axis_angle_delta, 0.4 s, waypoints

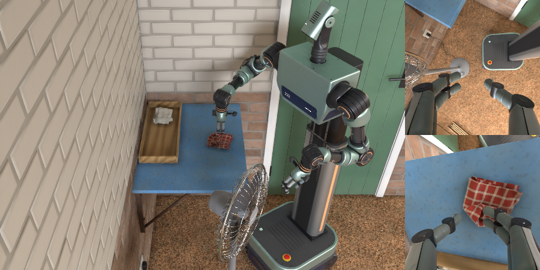R 271 -399 898, -9 -19 -98, 53 82 -21, 38, tips 0 -28 145, 12 27 146, -12 27 146. L 274 180 942, 10 -26 -96, -99 7 -12, 42, tips 0 30 146, 12 -29 146, -12 -29 147. Base. Camera 1309 1116 2322, -41 -66 -63, -85 53 -1

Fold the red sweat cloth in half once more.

right position: 0.4 0.6 -0.3; rotation: 0.01 -0.22 -0.97 17.9; gripper: 3.8; thumb: 0.0 0.0 0.0; index: 0.0 0.0 0.0; middle: 0.0 0.1 0.0
left position: 0.0 0.0 0.0; gripper: 4.2; thumb: 0.0 0.0 -0.1; index: 0.0 0.0 0.0; middle: 0.0 0.0 0.0
base: 0.0 0.0 0.0
